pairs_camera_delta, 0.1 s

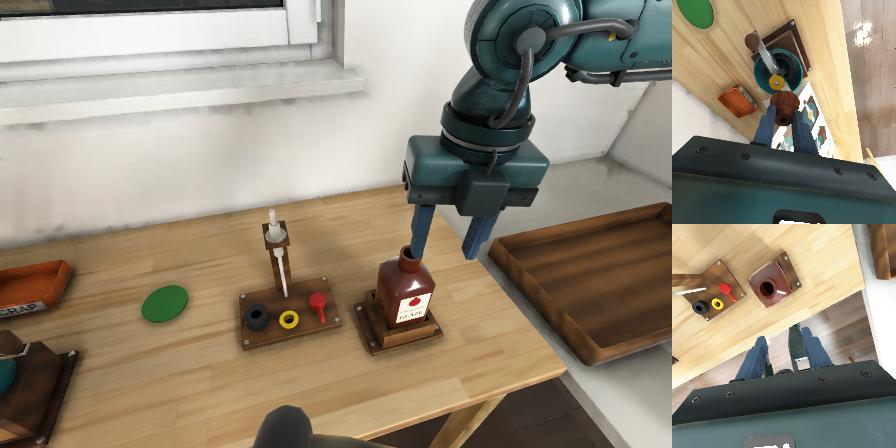R 121 24 352, -1 76 65, 100 3 -2, 48. L -468 88 277, -22 66 71, -42 60 -68, 23. Base. Head -8 41. Camera 499, 0 -75 -66

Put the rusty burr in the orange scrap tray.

R: position x=+0 y=+0 z=+0 | L: position x=+0 y=+0 z=+0 grip=-23 | base forward=+4 left=-21 turn_left=-0.1
